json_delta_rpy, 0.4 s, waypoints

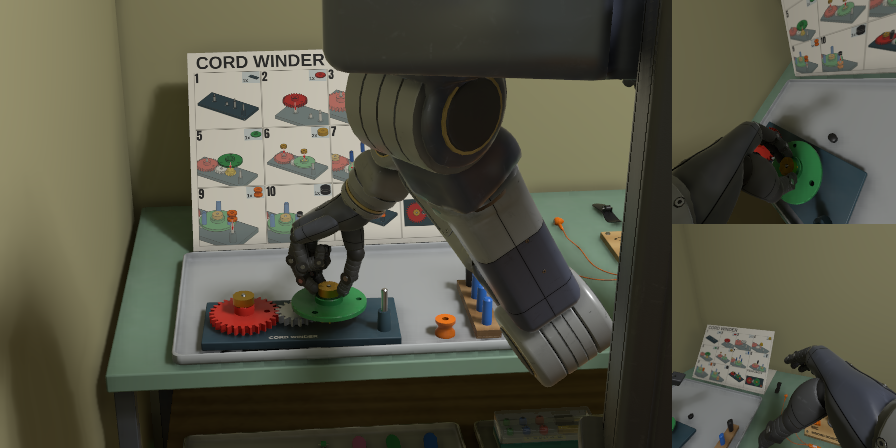R 567 -13 1089, 16 68 -72, 92 15 35, 96, tips 15 -12 123, 21 106 124, 4 106 125, -13 107 122, -28 104 102. L 470 353 868, -1 -1 -100, -32 -95 1, 21, tips 16 -30 124, 24 -65 126, 6 -66 125, -9 -40 61, -21 -39 55. Base. Camera -781 150 1499, 91 14 -40, 15 -99 -1

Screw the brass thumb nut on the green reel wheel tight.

{"right": {"position": {"x": 0.3, "y": 0.4, "z": 0.0}}, "left": {"position": {"x": -1.3, "y": 1.4, "z": 0.1}, "rotation": {"roll": 0.1, "pitch": -0.2, "yaw": -52.7}, "grip": 0.06, "thumb": {"thumb_x": -0.2, "thumb_y": -10.1, "thumb_z": -2.7}, "index": {"index_x": -1.2, "index_y": 7.3, "index_z": -2.0}, "middle": {"middle_x": -0.1, "middle_y": 5.4, "middle_z": -2.1}, "ring": {"ring_x": -0.9, "ring_y": -0.9, "ring_z": -3.4}, "little": {"little_x": -0.1, "little_y": -1.0, "little_z": -3.0}}, "base": {"forward": 0.1, "left": 0.0, "turn_left": 0.0}}
